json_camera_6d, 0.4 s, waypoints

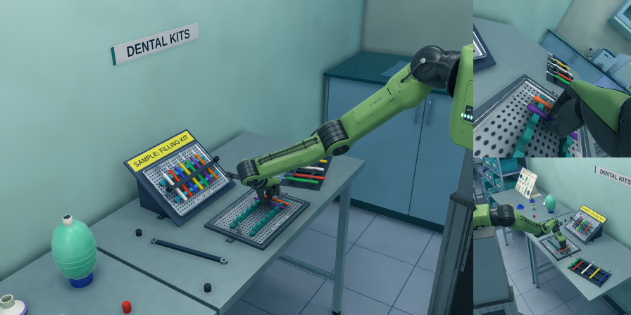R 108 154 1659, 11 83 54, 57 -50 65, 0, tips 16 36 124, 16 58 125, 7 45 63, -10 44 55. Base. Camera 917, -4 -89 -45
{"arm": {"position": [0.108, 0.154, 1.659], "rotation": [-0.814, -0.233, 0.532, 0.570, -0.502, 0.651], "gripper": 0.000, "thumb": [0.016, 0.036, 0.124], "index": [0.016, 0.058, 0.125], "middle": [0.007, 0.045, 0.063], "ring": [-0.010, 0.044, 0.055]}, "base": [0.000, 0.000, 0.000]}

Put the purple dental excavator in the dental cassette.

{"arm": {"position": [0.108, 0.152, 1.658], "rotation": [-0.814, -0.233, 0.532, 0.569, -0.504, 0.650], "gripper": 0.004, "thumb": [0.015, 0.033, 0.124], "index": [0.016, 0.061, 0.126], "middle": [0.007, 0.045, 0.063], "ring": [-0.010, 0.044, 0.055]}, "base": [0.000, 0.000, 0.000]}
